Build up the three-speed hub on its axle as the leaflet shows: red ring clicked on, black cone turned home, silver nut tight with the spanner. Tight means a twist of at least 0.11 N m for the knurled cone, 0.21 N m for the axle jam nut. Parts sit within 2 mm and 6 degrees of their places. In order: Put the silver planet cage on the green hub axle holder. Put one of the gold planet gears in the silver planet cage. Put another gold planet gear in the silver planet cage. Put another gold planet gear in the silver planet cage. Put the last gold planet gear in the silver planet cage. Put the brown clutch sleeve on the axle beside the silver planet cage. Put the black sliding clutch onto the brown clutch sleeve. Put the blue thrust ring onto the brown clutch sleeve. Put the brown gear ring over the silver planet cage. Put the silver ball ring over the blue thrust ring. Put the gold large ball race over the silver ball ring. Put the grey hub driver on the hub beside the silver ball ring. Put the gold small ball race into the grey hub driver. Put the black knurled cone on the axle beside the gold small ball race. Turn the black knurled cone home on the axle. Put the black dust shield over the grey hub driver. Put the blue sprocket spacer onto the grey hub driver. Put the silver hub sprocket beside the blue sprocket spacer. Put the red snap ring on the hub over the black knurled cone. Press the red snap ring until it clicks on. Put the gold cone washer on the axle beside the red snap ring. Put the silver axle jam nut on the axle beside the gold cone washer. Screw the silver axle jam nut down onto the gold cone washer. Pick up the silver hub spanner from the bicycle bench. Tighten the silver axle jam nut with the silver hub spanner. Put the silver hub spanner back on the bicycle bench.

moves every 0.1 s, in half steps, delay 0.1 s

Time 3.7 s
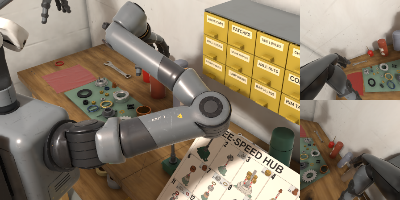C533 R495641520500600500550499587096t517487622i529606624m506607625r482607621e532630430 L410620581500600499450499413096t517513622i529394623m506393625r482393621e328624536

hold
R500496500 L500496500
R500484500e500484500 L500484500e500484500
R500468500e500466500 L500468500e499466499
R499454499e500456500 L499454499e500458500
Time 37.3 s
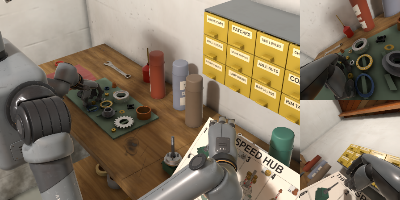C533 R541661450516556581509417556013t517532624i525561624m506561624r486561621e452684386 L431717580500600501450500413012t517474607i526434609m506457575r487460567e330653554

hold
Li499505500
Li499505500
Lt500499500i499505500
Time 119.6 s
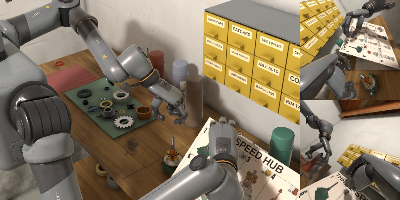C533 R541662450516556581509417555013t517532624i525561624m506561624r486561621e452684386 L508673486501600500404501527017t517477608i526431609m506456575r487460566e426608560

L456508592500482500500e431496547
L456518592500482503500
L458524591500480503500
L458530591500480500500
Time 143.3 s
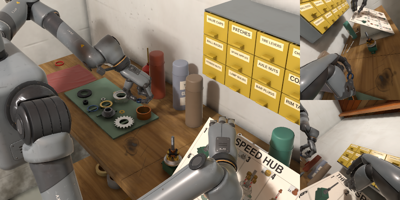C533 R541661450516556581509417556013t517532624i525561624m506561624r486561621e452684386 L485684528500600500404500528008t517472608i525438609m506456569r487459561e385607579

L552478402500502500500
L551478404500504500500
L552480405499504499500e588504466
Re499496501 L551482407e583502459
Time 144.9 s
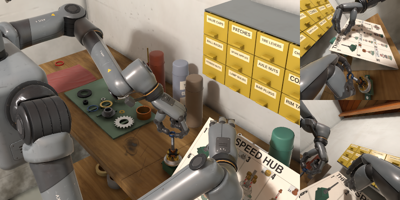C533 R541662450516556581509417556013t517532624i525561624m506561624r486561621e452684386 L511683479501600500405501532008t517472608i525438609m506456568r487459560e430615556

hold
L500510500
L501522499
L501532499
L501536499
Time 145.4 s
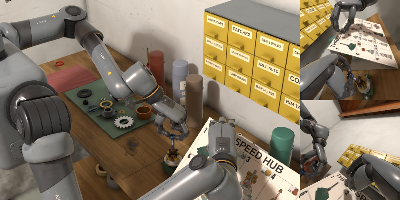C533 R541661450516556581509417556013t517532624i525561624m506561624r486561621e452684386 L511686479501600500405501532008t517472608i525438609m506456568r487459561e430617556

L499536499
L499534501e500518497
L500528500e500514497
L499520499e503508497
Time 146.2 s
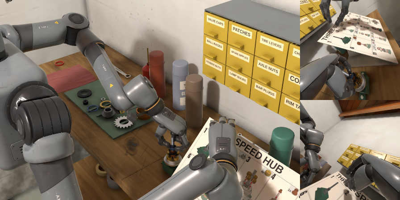C533 R541662450516556581509417556013t517532624i525561624m506561624r486561621e452684386 L511696479501600500405501532008t517472608i525438609m506456568r487459561e431623554

hold
hold
hold
L500504500
L501506501
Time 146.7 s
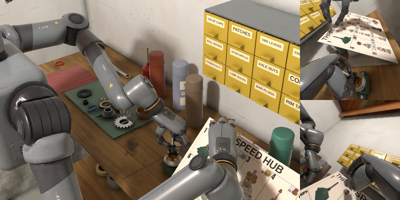C533 R541661450516556581509417555013t517532624i525561624m506561624r486561621e452685386 L511696479501600500405501532008t517472608i525438609m506456568r487459561e431623555

hold
L500502503
L499502501
hold
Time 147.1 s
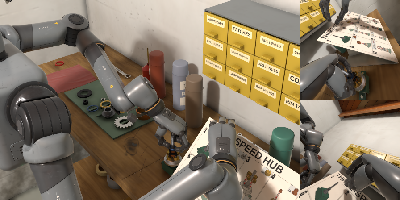C533 R541661450516556581509417556013t517532624i525561624m506561624r486561621e452685386 L511697479501600500405501532008t517472608i525438609m506456568r487459561e431624555

L497500497
hold
L500500497
hold
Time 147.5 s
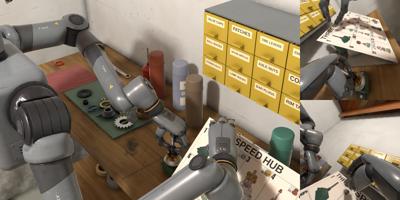C533 R541661450516556581509417556013t517532624i525561624m506561624r486561621e452685386 L511697479501600500405501532008t517472607i525438609m506456568r487459561e431624555

L503500500
hold
L501502501
L500502503
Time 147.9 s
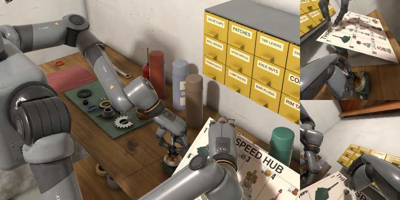C533 R541661450516556581509417556013t517532624i525561624m506561624r486561621e452685386 L511697479501600500405501532008t517472608i525438609m506456568r487459561e431624554

L499502501
L497502500
hold
L500500500
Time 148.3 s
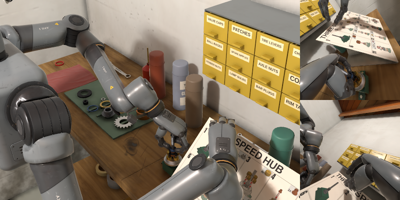C533 R541662450516556581509417556013t517532624i525561624m506561624r486561621e452685386 L511698479501600500405501532008t517472607i525438609m506456568r487459561e431624554

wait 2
L500502500
hold
L500502500
hold
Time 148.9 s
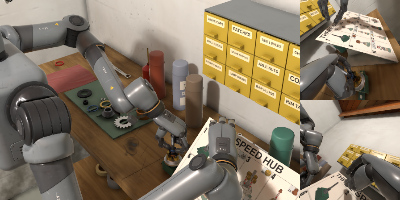C533 R541662450516556581509417556013t517532624i525561624m506561624r486561621e452685386 L511698479501600500405501532008t517472607i525438609m506456568r487459561e431625554

hold
Lt501499499
Lt500499500i500501500
Lt500501500i500499500
Lt500502500i500498500
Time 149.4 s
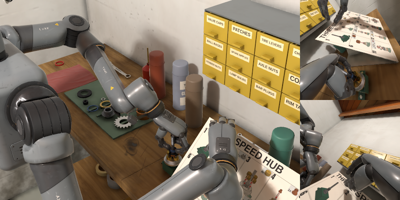C533 R541661450516556581509417556013t517532624i525561624m506561624r486561621e452685386 L511698479501600500405501532008t517472608i525438609m506456568r487459561e431625554

Lt500502500i500498500
Lt500503500i500497500
Lt500502500i500497500m500500501r500500501
Lt500501500i500497500m500500504r500501503
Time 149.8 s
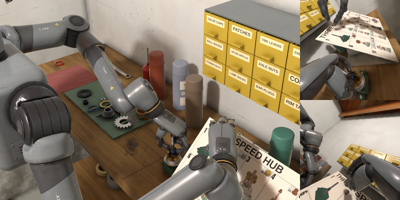C533 R541661450516556581509417556013t517532624i525561624m506561624r486561621e452685386 L511698479501600500405501532013t517475608i526435609m506456568r487459561e431625554

L499496501m500500505r500501504
L497476500
L499452499m500500503r500500502
L500438500r500500502
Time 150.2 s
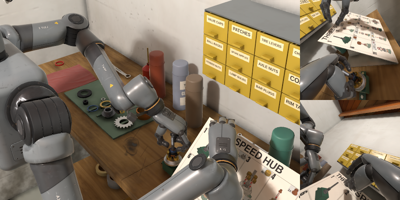C533 R541662450516556581509417556013t517532624i525561624m506561624r486561621e452685386 L511695479501600500405501532014t517475608i526433609m506456573r487460565e431624555

L500430500
L500428500e497448506
L499432499
L500450500
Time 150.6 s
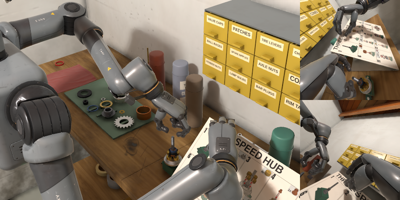C533 R541661450516556581509417555013t517532624i525561624m506561624r486561621e452684386 L511679479501600500405501532014t517475608i526433609m506456575r487460567e430614556

L499468499
L500484500
hold
hold
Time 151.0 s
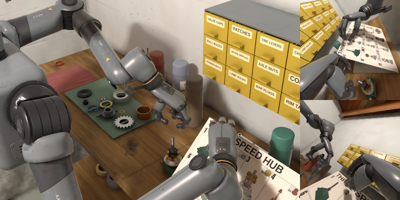C533 R541662450516556581509417555013t517532624i525561624m506561624r486561621e452684386 L511674479501600500405501532014t517475608i526433609m506456575r487460567e430609556

hold
Lt501500501i500499502m500500501
Lt500506508i501491510m500499512
Lt500519515i502476515m500485534
Lt500530514i503469512m500463546
Lt500530507i502474505m500442537
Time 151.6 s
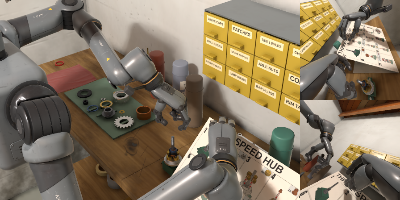C533 R541661450516556581509417556013t517532624i525561624m506561624r486561621e452684386 L511674479501600500405501532026t517481616i526423620m506455588r487460567e430609556

Lt501520500m500455517
Lt500510498i501493498m500473502
Lm500488499
hold
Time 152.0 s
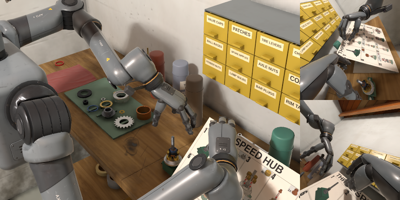C533 R541661450516556581509417556013t517532624i525561624m506561624r486561621e452684386 L511674479501600500405501532096t517511622i529396624m506400625r487460567e430609556

Li500499500
hold
Lm500499500
hold
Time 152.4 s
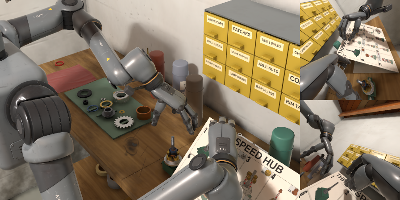C533 R541661450516556581509417556013t517532624i525561624m506561624r486561621e452684386 L511674479501600500405501532096t517513622i529393623m506394625r487460567e430609556

hold
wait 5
L490498527t500489502i500504501m500504500
L479498555t500484502i499509501m500510500
L468502581t500485501i499511501m500512500
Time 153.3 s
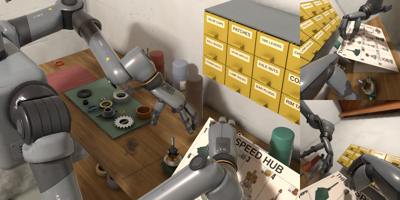C533 R541662450516556581509417555013t517532624i525561624m506561624r486561621e452684386 L510674481501600500405501532096t517511622i529395624m506394625r487460567e428609558

L462506598t500495500i499512500m500512500e429488551
L459514603t500497500i500505500m500505500e425492547
L462522601500498500500i500505500m500505500e425500541
L463534596t500495500i500500501m500501500e425502536
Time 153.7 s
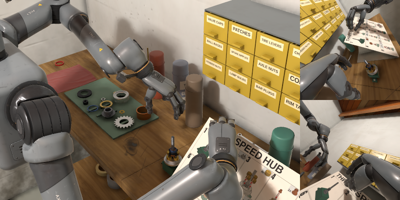C533 R541661450516556581509417556013t517532624i525561624m506561624r486561621e452684386 L503675501501600500405501532073t517498624i528409625m506407625r487460567e413608569

L463538596t500492500i500502500m500502500r500500498
L465542598t500501500i500499500r500499500
L465542598t500497500i500503500m500503500r500500499
L462544598t500504500i500501500m500502500r500500501
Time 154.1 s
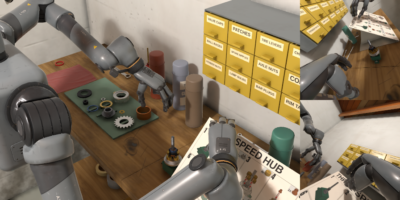C533 R541661450516556581509417555013t517532624i525561624m506561624r486561621e452685386 L496683523501600500405501531066t517492624i527410625m506409625r487460566e398609576

L465542595501498501500e452496509
L468542589e460492506
L471540581
L479542561
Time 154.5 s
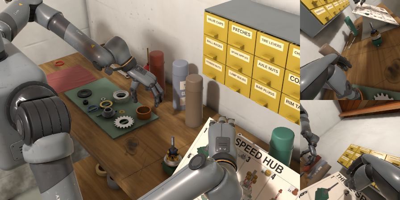C533 R541661450516556581509417556013t517532624i525561624m506561624r486561621e452685386 L488693544501600500405501530068t517495624i527411625m506411625r487460567e387609579

L487542538
L493540518
L499534507
L500520500
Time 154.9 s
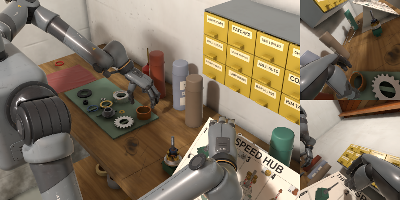C533 R541661450516556581509417556013t517532624i525561624m506561624r486561621e452685386 L485702554501600500405500530068t517495624i527411625m506411625r487460567e384612579

hold
L500498500
hold
hold
hold
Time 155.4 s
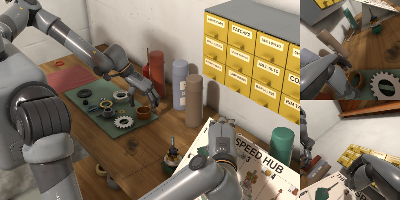C533 R541661450516556581509417556013t517532624i525561624m506561624r486561621e452685386 L485704554500600500405500530068t517495624i527411625m506411625r487460567e385613579

L501512499
L501524499
L501524499
L500518500
L500514500
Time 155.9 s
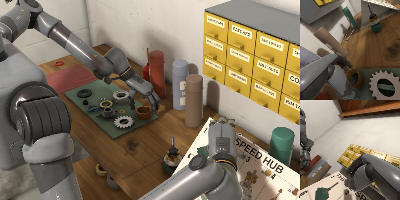C533 R541661450516556581509417556013t517532624i525561624m506561624r486561621e452685386 L485708553500600500405500530068t517495624i527411625m506411625r487460567e386616579

L500510500
L500506500
hold
hold
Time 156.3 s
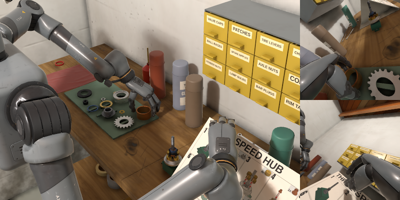C533 R541661450516556581509417556013t517532624i525561624m506561624r486561621e452685386 L485710553500600500405500530068t517495624i527411625m506411625r487460567e386618579

hold
Lt500496500i500503500m500505500
hold
Li500503500m500505500
Lt500496500i500504500m500505500
Lm500505500
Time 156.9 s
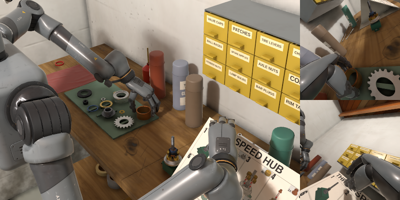C533 R541661450516556581509417556013t517532624i525561624m506561624r486561621e452685386 L485710553501600500405500530061t517492624i527414625m506415625r487460567e386618579

Lt500496500i500504500m500505500
Lt500496500i500504500m500505500
Lt500501500i500504500m500500499
Li500505500
Lt500498500i500501500m500502500
Lt500491500i500502500m500505500r500500498
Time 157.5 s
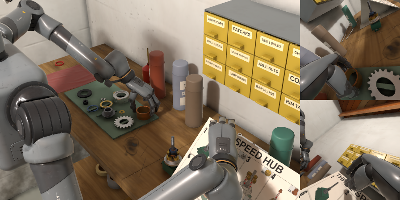C533 R541662450516556581509417556013t517532624i525561624m506561624r486561621e452685386 L485710553501600500405500530055t517491624i527420625m506419624r487460567e386618579

Lt501485499i500504499m500507499r500500497
Li500505499
Lt501486498i500506499m500508498r500500497
Li500507499r500500497
hold
Lm500508499r500500497
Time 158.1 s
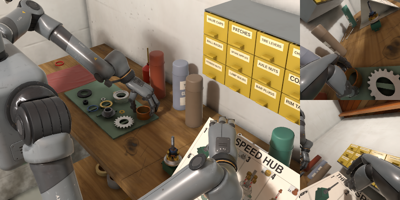C533 R541661450516556581509417556013t517532624i525561624m506561624r486561621e452685386 L485710554500600500405500530052t517488624i527420625m506421624r487460562e386618579

L499494499
L499486499
L500474500r500499497
L500464500
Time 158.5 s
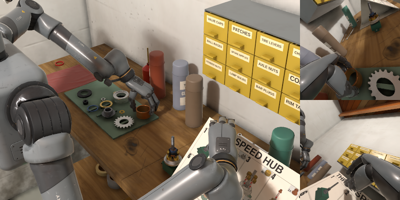C533 R541662450516556581509417556013t517532624i525561624m506561624r486561621e452685386 L485709553500600500405500530052t517489623i527420624m506421625r487460560e386617579

L500454497
L503444492e496460499
L507440476i500506500r500499499
L515442456
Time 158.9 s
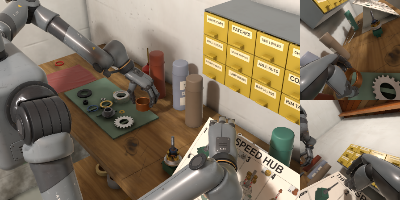C533 R541661450516556581509417556013t517532624i525561624m506561624r486561621e452685386 L486698552501600500405501530052t517489623i527420624m506421625r487459557e384611579

L524450433
L529458414
L534462404
L535464402e555500490
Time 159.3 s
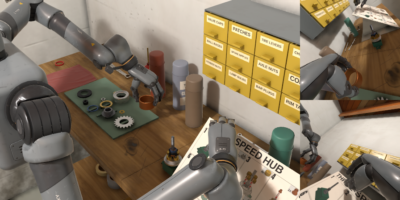C533 R541661450516556581509417556013t517532624i525561624m506561624r486561621e452684386 L491688536500600500405500530052t517489623i527420625m506421625r487458556e388608578

L534464404499502499500e561496484
L532464402
L534462401
L535462402
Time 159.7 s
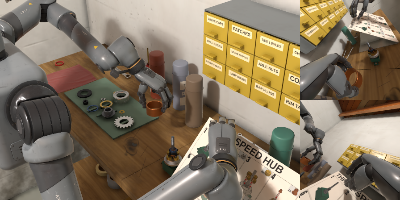C533 R541662450516556581509417556013t517532624i525561624m506561624r486561621e452684386 L498680515501600500405501531052t517489623i527420625m506421625r487458556e402608575

L535468405e573494463
L532476408500502500500e569490459
L531482409
L529490414
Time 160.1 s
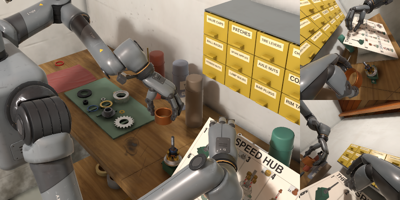C533 R541662450516556581509417556013t517532624i525561624m506561624r486561621e452685386 L505674494500600500405500532052t517489623i527420625m506421625r487458556e417607567

L525498426
L517510446
L511522469
L504538487
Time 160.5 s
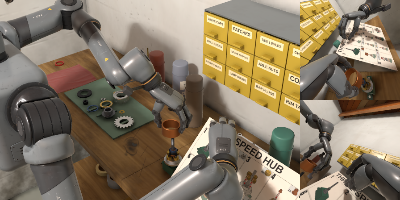C533 R541662450516556581509417555013t517532624i525561624m506561624r486561621e452685386 L510675479500600500405500532052t517489623i527420625m506421625r487458556e429610557

L500548497
L499550501e503528497
L499544501e504522496
L499536501
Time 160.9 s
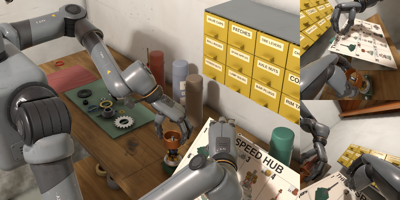C533 R541661450516556581509417556013t517532624i525561624m506561624r486561621e452685386 L510685478500600500405500532052t517489623i527420625m506421625r486458556e431616556

L500524500
hold
hold
L499498501
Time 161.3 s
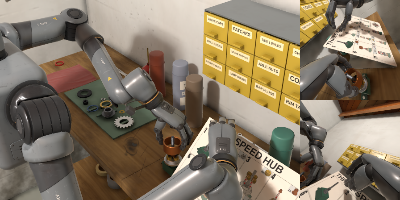C533 R541662450516556581509417556013t517532624i525561624m506561624r486561621e452684386 L510690478501600500405500532052t517489623i527420625m506421625r486458556e431619555

hold
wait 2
L500512500
L500524500
L500524500
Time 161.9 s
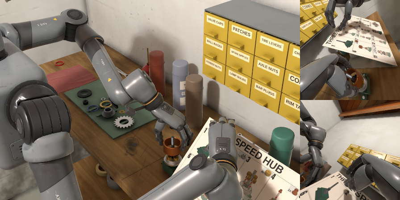C533 R541662450516556581509417556013t517532624i525561624m506561624r486561621e452684386 L510692478501600500405500532052t517489623i527420625m506421625r486458556e431620555

L500516500
L499510499
L499508499
hold
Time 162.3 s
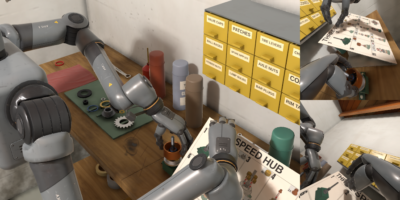C533 R541662450516556581509417556013t517532624i525561624m506561624r486561621e452684386 L510695478501600500405501532052t517489623i527420625m506421625r486458556e431623555

hold
hold
L499510501
L499518501
L500518500
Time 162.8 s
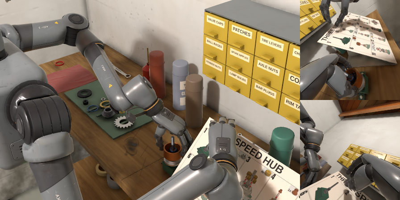C533 R541662450516556581509417556013t517532624i525561624m506561624r486561621e452684386 L510696478501600500405501532052t517489623i527420625m506421625r486458556e431624555

L500514500
hold
hold
hold
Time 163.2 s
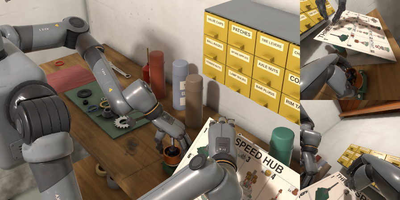C533 R541662450516556581509417556013t517532624i525561624m506561624r486561621e452684386 L510700478501600500405501532051t517489623i527420625m506421625r486458556e431626554

Lm500508497r500499500
hold
hold
L500500500t500493500i500503500m500504500
